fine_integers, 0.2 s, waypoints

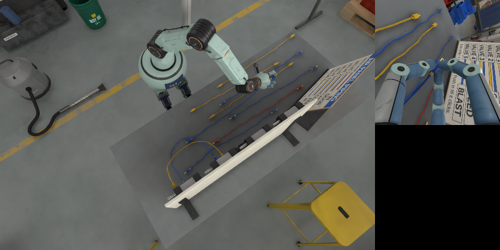R 458 440 961, -1 89 -46, 87 24 44, 10, tips 0 -13 145, 10 5 144, -12 10 146. Base. Camera 844 -285 2083, -35 13 -93, 54 84 -8
45809,44047,96119,-11570,-20053,-12080,994,0,-1290,14500,964,533,14429,-1158,953,14582,0,0,0

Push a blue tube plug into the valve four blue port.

45223,46814,104119,-11546,-17429,-14927,0,0,-659,14284,491,280,14215,-492,597,14284,0,1,0
